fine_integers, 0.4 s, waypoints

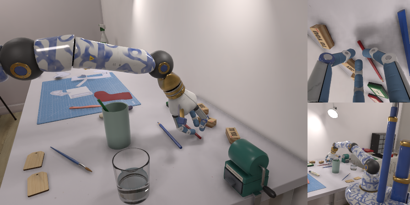R 687 -450 32, 43 -21 -88, -1 97 -24, 18, tips 0 -17 146, 15 9 147, -15 8 147. Camera 99 -801 406, 68 62 -39, 66 -75 -4
68659,-45038,3247,-811,26765,-3244,1776,0,-1679,14645,1466,867,14654,-1456,841,14676

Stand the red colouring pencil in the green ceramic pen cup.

68816,-45099,2054,-824,26921,-3187,1773,0,-1687,14644,1444,886,14664,-1456,851,14672
